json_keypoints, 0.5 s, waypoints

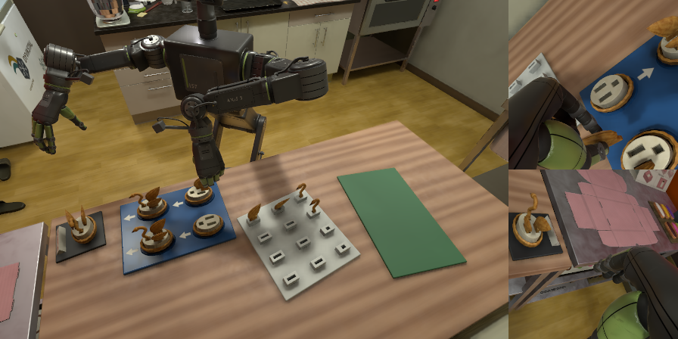R 493 -269 197, 1 0 -100, 100 -8 1, 96, tips 15 -12 123, 21 106 124, 4 106 125, -13 107 122, -28 104 102. L 465 159 122, -11 -10 -99, -79 -60 15, 0, tips 15 -35 124, 16 -55 125, 7 -44 67, -10 -42 60, -22 -41 54. Base. Camera 912 444 728, -65 -19 -73, -30 95 2
{"right": {"points": [491.4, -268.7, 316.7, 435.1, -263.9, 196.0, 550.7, -273.6, 197.4], "thumb": [14.9, -12.0, 123.1], "index": [21.1, 105.6, 124.2], "middle": [3.9, 106.3, 125.3], "ring": [-12.5, 106.7, 121.6], "little": [-28.2, 104.4, 102.2]}, "left": {"points": [477.6, 171.4, 240.5, 456.8, 153.1, 123.3, 472.7, 165.3, 120.3], "thumb": [15.1, -34.6, 124.5], "index": [16.1, -55.5, 125.3], "middle": [6.6, -44.4, 67.4], "ring": [-9.7, -41.9, 59.9], "little": [-21.6, -40.7, 54.4]}, "base": [0.0, 0.0, 0.000]}

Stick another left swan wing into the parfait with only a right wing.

{"right": {"points": [491.5, -268.5, 317.0, 435.2, -263.7, 196.2, 550.8, -273.4, 197.7]}, "left": {"points": [472.5, 151.9, 219.4, 450.7, 133.5, 102.4, 466.6, 145.1, 99.3], "thumb": [15.8, -38.7, 123.4], "index": [16.4, -51.3, 123.9], "middle": [6.6, -44.3, 67.4], "ring": [-10.6, -42.1, 59.1], "little": [-21.3, -40.7, 54.5]}}
